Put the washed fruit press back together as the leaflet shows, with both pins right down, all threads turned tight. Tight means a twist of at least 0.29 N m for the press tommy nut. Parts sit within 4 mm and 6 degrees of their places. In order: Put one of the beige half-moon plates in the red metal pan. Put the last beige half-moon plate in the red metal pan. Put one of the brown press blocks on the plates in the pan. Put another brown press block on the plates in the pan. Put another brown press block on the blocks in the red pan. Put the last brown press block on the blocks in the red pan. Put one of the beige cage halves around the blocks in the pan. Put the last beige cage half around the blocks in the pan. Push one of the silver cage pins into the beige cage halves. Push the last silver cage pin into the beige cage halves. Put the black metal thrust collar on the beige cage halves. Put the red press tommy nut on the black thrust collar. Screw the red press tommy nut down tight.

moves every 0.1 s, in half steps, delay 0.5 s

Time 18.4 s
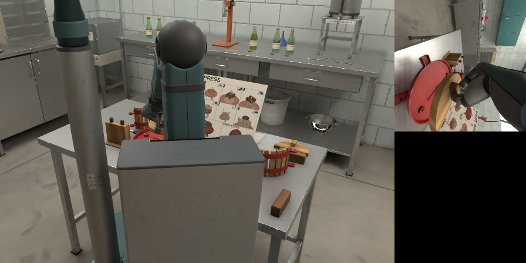C526 R468622524535572560414500551005t516533624i516560625m507545562e496529413

B500500575
B500500572
Rt500515495i503484494 B500500568
B500500562
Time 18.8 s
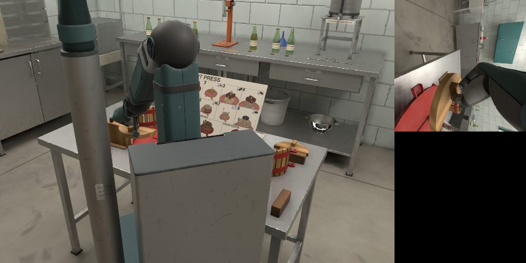C526 R442622515522572566405499533005t516533624i516560625m507545562e493529412

B500500554
R502500501 B500500544
B500500532
B500500521
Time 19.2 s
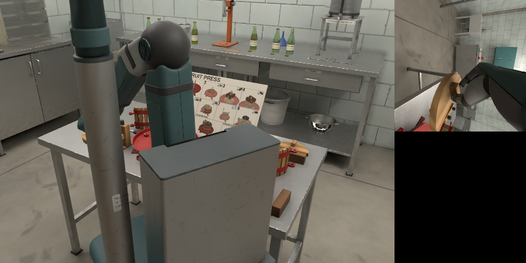C526 R416622499507572569401499510005t516533624i516560625m507545562e489529410

B499500509
R502500501 B494500501
R502498501 B482500499
B468500499
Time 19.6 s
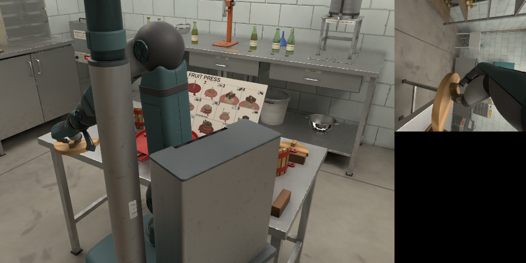C526 R401622485496572570400500495005t514533624i517560625m507545562e486529408

B456500500
Rt502515495 B447500500
B442500500
B440500500
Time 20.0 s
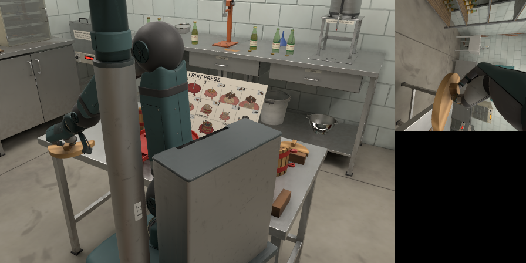C526 R400622482495572570400500492005t514533624i517560625m507545562e486529407

B441500500
R500500500 B446500500
Rt503515495i501484494 B454500500
B465500500
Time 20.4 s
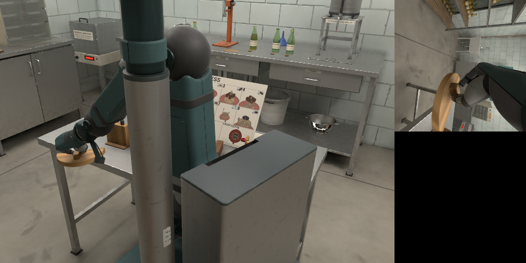C526 R414622467494572570400500492005t514533624i517560625m507545562e498529393

B477500500
hold
hold
hold
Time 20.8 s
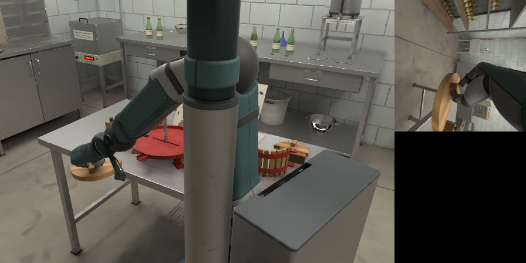C526 R431622448494571570400499492005t514533624i517560625m507545562e516529374

hold
hold
hold
R506506522500506500500
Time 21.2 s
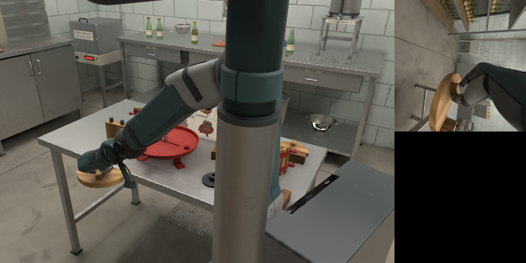C526 R436622442494571570400499492005t516533624i516560625m507545562e523529367

R513510547500510500500
R516516570500514500500
R518518584500518500500
R522522595500520500500
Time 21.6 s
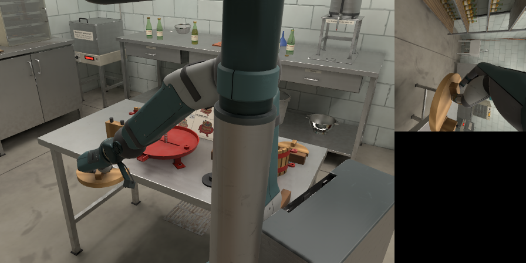C526 R436622442494572570400500492005t516533624i516560625m507545562e523529367

R525524604500520500500
R528524608500520500500
R528522608502520501500
R528522608502518501500
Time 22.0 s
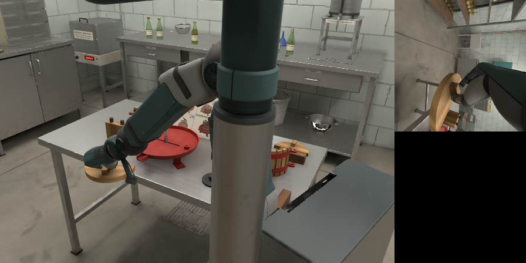C526 R439624454500572570400499501005t516533624i516560625m507545562e519529371

R530524608502518501500
R530524607500516500500
R528524606500514500500
R528524608502514501500
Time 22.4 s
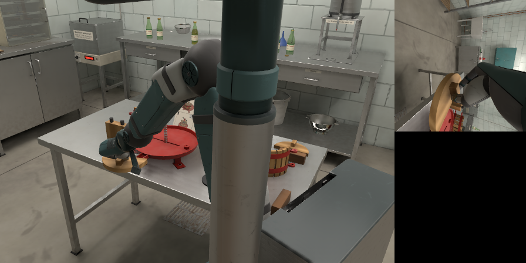C526 R444630476511572568401499516005t516533624i516560625m507545562e511533383

R528524608502514501500
R527522605502512501500
R527522605502512501500
R527522605500512500500
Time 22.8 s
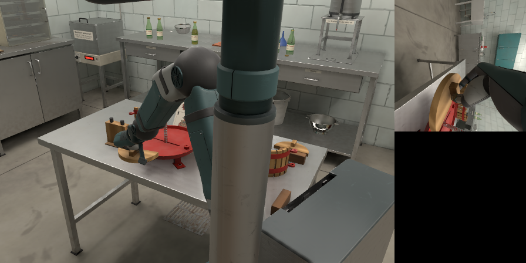C526 R450635499519573566404499528005t516533624i516560625m507545562e505539398

R525522600500510500500
R522518586502508501500
R518514569502506501500
R512510549502504501500
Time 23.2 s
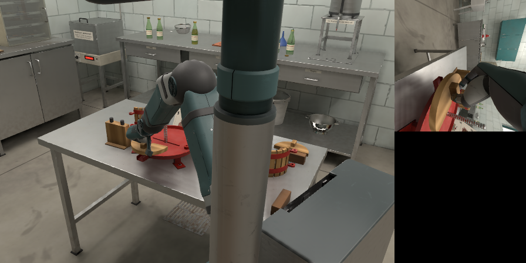C526 R456641522525573564407499538005t516533624i516560625m507545562e502549413

R506506531502502501500
R504502517
R503500508
hold
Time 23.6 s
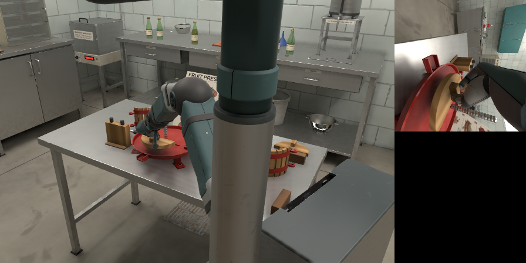C526 R461645542530573562411499545005t516533624i516560625m507545562e501561426

R501498503500500500500
hold
R500500500
hold
